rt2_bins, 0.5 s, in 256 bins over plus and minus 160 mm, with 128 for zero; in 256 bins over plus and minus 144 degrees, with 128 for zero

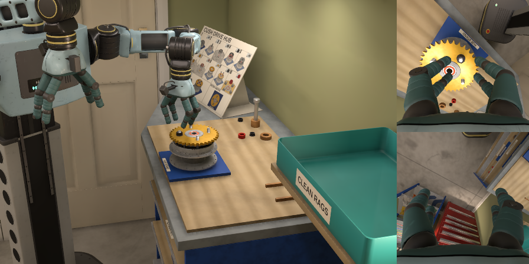R 561 -194 371, 0 0 -100, 0 100 0, 112, tips 19 -66 131, 19 66 131, -19 66 131, -19 -66 131. L 415 254 165, 1 -6 -100, -98 -18 0, 40, tips 19 28 131, 19 -28 131, -19 -28 131, -19 29 131. Base. Camera 1506 -717 785, -66 63 -41, 69 72 0

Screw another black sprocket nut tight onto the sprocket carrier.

0 128 129 128 128 128 128 0 128 128 128 128 128 128 128 128 128 128 128 128 101 218 112 130 128 141 163 128 128 128 128 128 128 128 128 128 128 127 128 128 128 128
